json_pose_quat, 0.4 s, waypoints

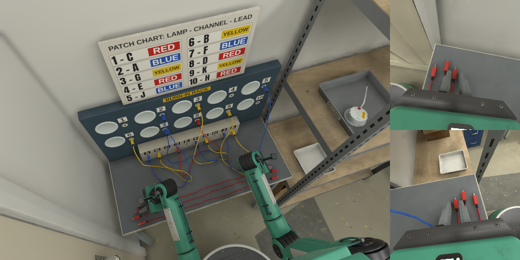R 531 -281 827, 0 -64 -77, -100 0 0, 19. L 527 351 825, 0 64 -77, 100 1 1, 18. Base. Camera 211 210 2031, 45 -16 -88, -32 -95 1
{"right": {"position": [0.531, -0.281, 0.827], "rotation": [0.240, 0.665, -0.664, 0.242], "gripper": 0.019}, "left": {"position": [0.527, 0.351, 0.825], "rotation": [0.239, -0.662, -0.668, -0.241], "gripper": 0.018}, "base": [0.000, 0.000, 0.000]}

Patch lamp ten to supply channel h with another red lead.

{"right": {"position": [0.531, -0.290, 0.810]}, "left": {"position": [0.528, 0.356, 0.809], "gripper": 0.020}}
